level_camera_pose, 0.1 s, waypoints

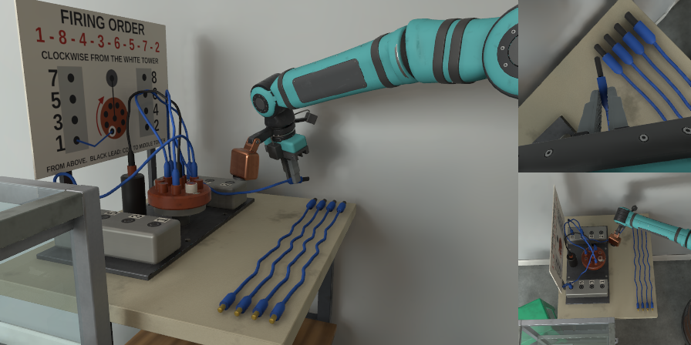R 88 255 1058, 25 93 27, 62 7 -78, 10. Camera 1142, 0 22 97, 100 0 0
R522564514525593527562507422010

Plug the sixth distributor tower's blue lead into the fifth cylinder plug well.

R525537503507596528550521416000
